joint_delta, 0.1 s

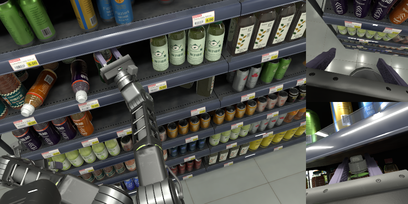R joints -71 44 -35 81 156 48 35, 515 361 1410, 38 82 43, 91 -42 1, 40. L joints 97 -60 -1 143 22 63 116, 120 441 1068, 28 30 -91, 66 -75 -5, 110. Torso joints 541. Camera 31 -174 1920, 51 36 -78, 49 -87 -9

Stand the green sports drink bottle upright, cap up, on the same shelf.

R536527541438493475499496 L500500500499500501500500
